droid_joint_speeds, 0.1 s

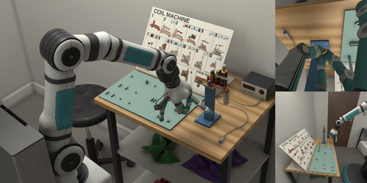R joints 8 5 120 -7 37 -37, 556 -87 103, 30 -12 -95, 80 57 18, 1, tips 0 -7 145, 90 -30 145, 6 8 147, -5 8 147, -99 -32 141. Torso joints 529. Base. Camera -444 -944 1162, 54 60 -59, 71 -70 -6

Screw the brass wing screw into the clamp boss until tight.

[0.14, -0.27, 0.41, -0.17, -0.78, -1.26, 1.00, 0.000, 0.000, 0.000, 0.000, 0.000, 0.000, 0.000, 0.000, 0.000, 0.000, 0.000, 0.000, 0.000, 0.000, 0.000, 0.000, 0.000, 0.000, 0.00]
